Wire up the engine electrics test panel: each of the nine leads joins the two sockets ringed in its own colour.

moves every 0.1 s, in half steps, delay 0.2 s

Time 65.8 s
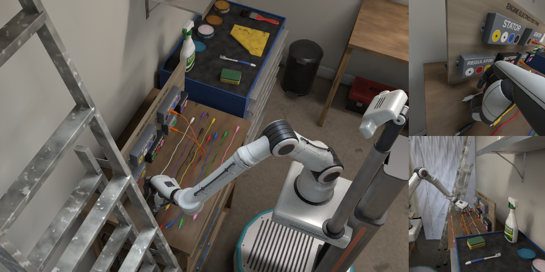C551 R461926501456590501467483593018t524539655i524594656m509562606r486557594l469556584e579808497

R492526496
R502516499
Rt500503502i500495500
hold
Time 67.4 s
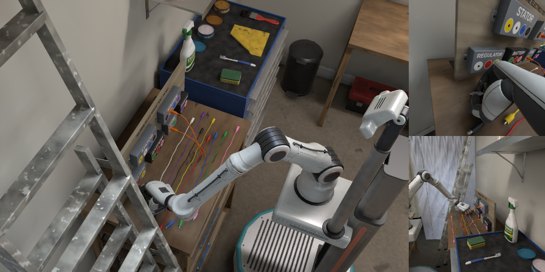C551 R458931499455589499466484593000t527548652i526579655m509562603r486557592l470556583e575813496

Rt499508498i501494498m500500495r500500496l501501497
Rt499509498i501493498r500500496l500501497
Ri501492497m500500496r500501496l500501497
Rt499510497i501491496m500500496r500501496l500501497
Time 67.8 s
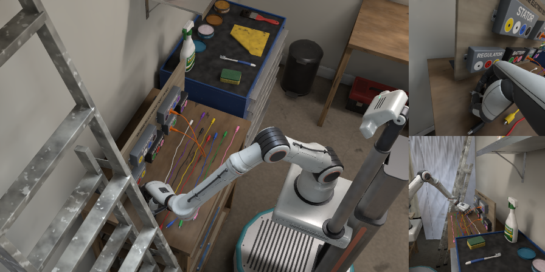C551 R458931499455589499466484593000t527550652i527577655m509561597r486557587l470558578e575813496

Rt499511496i501490495m500500496r500501496l500501497
R506504506i502490495m500500496r499501496l500501497
R518486505m500501497l500501497
R533464504500506500500m500501497r499502498
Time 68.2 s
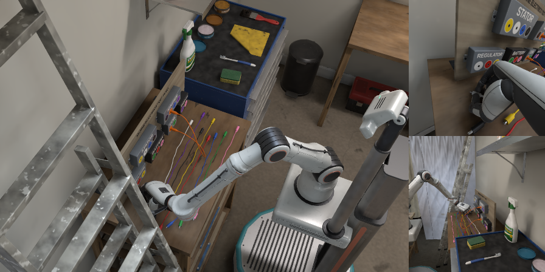C551 R458931499455589500467483593000t526551653i526577656m509561592r486558582l469559574e575813496

R540446500493518498500t500509496i501491496m500502498r500502498
R541444496487530493500t501511495
R534456494485538492500i502490495r500501499
R525470494482542491500
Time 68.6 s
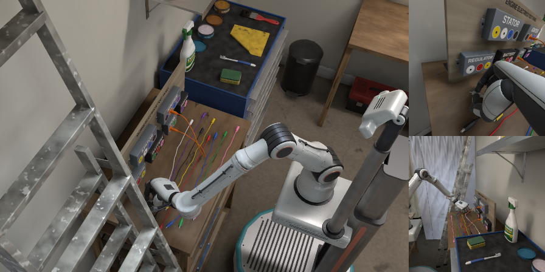C551 R465922499457590501478488597000t525551654i526577656m509563589r486560580l469560572e581807496

R524476495481542491500
R524476495479542494500
R525474492478542496500
R519476494478540496500
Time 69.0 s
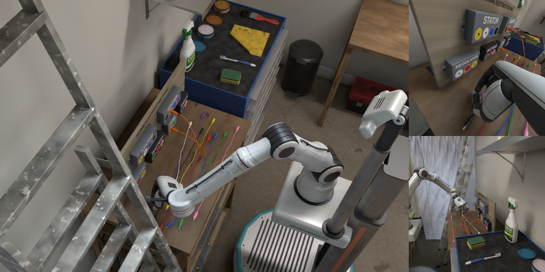C551 R471916498462592501513505599000t525551654i527577657m509564589r486561580l469560572e581807496

R503480503480536498500
R486486510485530500500
R473494515492518500500
R469498516496506499500
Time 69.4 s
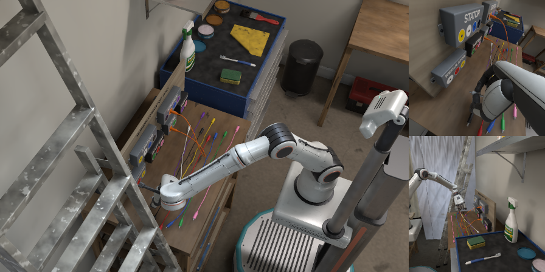C551 R471913498462592499535516592000t525551654i527577657m509564589r486561580l469560572e578809497

R479500513t502511495
R490498507
Rt502510495i501492496
R501496502t501506497i500496498m500501499r500501499
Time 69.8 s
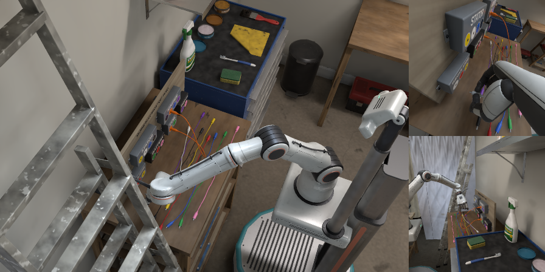C551 R466914500463593498538517591000t525551654i527577657m509564589r486561580l469560572e574813498

Rt501505498i500497499
hold
hold
R484496509501500502500t501505497
